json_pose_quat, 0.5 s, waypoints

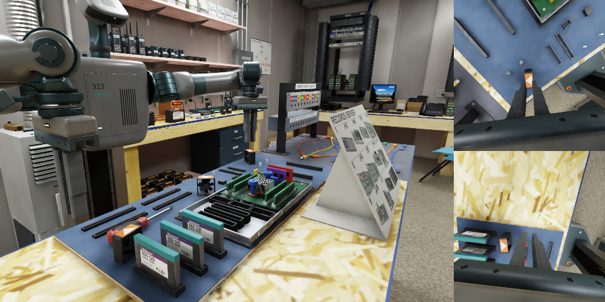R 508 -304 109, 0 0 -100, -100 -5 0, 13. L 403 397 111, 1 -1 -100, -44 -90 0, 14. Camera 993 -475 325, -61 75 -24, 78 63 0
{"right": {"position": [0.508, -0.304, 0.109], "rotation": [0.000, -0.725, 0.689, 0.001], "gripper": 0.013}, "left": {"position": [0.403, 0.397, 0.111], "rotation": [0.002, 0.974, -0.228, 0.006], "gripper": 0.014}}

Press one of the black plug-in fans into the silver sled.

{"right": {"position": [0.509, -0.305, 0.108], "rotation": [0.001, -0.725, 0.689, 0.001]}, "left": {"position": [0.400, 0.399, 0.104], "rotation": [0.002, 0.971, -0.240, 0.002]}}
